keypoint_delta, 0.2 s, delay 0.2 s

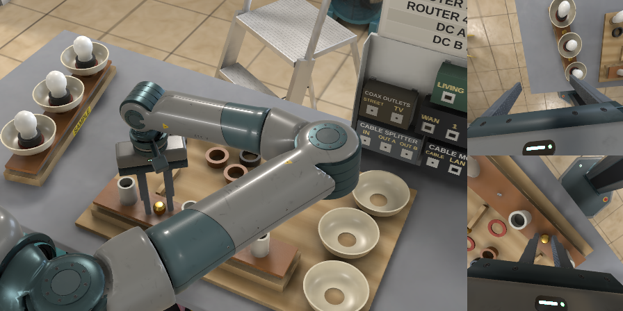R -158 984 870, 1 100 -1, -98 1 -18, 34. L -591 713 1193, 0 100 0, 91 0 -43, 128. Base. Camera 1917, 0 70 72, 100 1 0

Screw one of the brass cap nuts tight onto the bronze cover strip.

R501500500463501542536500460 L500500500 B500500500
